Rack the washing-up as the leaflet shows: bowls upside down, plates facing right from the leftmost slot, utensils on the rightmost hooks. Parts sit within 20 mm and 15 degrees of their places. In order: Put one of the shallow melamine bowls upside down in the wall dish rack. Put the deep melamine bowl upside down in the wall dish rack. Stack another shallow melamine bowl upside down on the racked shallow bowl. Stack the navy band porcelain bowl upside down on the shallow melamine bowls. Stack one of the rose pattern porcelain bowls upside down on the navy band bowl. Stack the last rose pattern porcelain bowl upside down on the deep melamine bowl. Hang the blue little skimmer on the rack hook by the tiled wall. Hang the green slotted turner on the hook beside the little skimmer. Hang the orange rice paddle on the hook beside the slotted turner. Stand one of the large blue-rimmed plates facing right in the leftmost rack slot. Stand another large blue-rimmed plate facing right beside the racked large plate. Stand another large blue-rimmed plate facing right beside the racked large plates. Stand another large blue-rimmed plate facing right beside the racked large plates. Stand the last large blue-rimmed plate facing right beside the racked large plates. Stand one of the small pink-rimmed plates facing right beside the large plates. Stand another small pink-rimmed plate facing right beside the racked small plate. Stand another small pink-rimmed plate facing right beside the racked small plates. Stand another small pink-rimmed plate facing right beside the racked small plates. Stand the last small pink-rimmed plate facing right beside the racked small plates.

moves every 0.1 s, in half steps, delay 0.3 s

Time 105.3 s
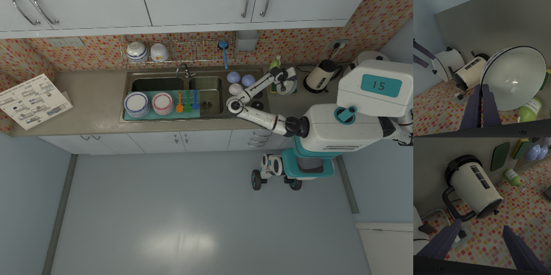C568 R747770473459544580424435496087e800780361 L644763463572558537436577503004e540739393

L452444514500492464500
L467460510500494474500
L479476508501496482500
L490488504
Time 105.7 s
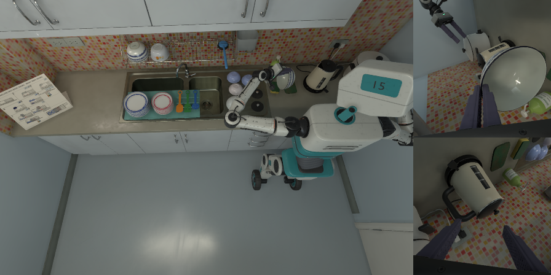C568 R747770473459544580424435496087e800780361 L631749467585531543466594500004e535741376

hold
L502498498500500498500
hold
hold
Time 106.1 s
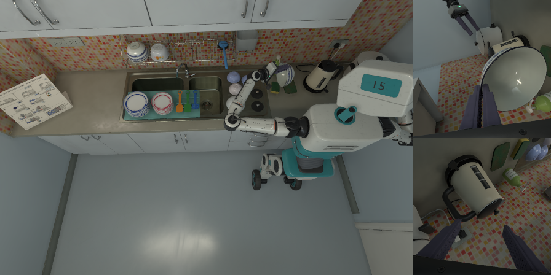C568 R747770473459544580424435496087e800780361 L627744469587521545477597499004e535741372

hold
B498500504
B494500511
B490500519
L500496498 B486500527
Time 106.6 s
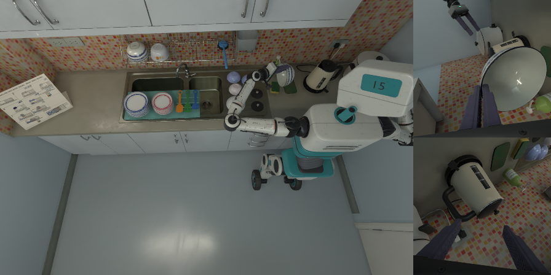C568 R747770474459544580424435496087e800780361 L627744469587521545477597499004e535741372

B482499534
R498500500 L498498498 B478499541
B474499547
B471499553
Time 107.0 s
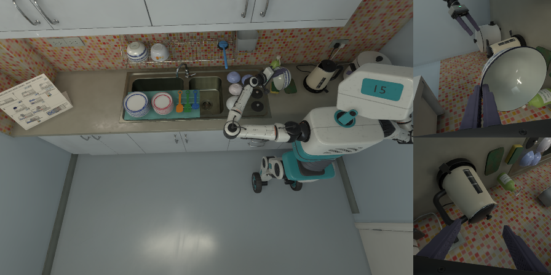C568 R738770473453544577424435491087e800780364 L619744460584521551477597497004e534741360

B469498559
B466498565
B464498569
R500498498 L500496498 B462497572
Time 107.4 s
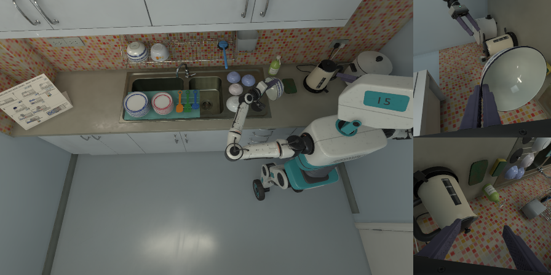C568 R719770470442544569427435480087e797780371 L603744439575521563478597494004e535741329

B460497576
R500500500 B458497578
L502498498 B458497580
B457497581
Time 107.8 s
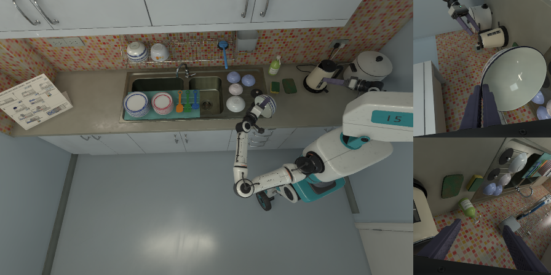C568 R694770461429544554433435464087e792779381 L587744405559521578480597489004e544741284

B457497581
B458497580
B459497578
B460497576
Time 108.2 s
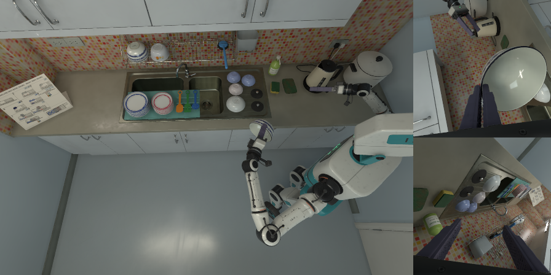C568 R668770444417544535444435449087e783779391 L579744363538521590483597484004e567741236

B461497574
B463497570
B465498566
R502500502 B468498561
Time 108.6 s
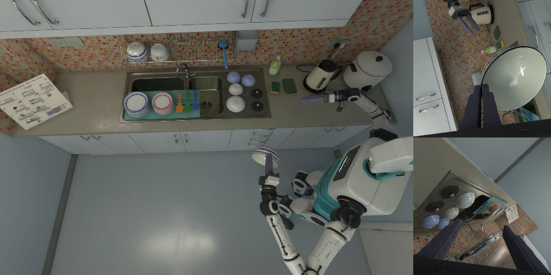C568 R647770422411544514458435437087e772779398 L581744322515521597488597481004e600741195

B471499556
B474499549
B477499543
B481499536
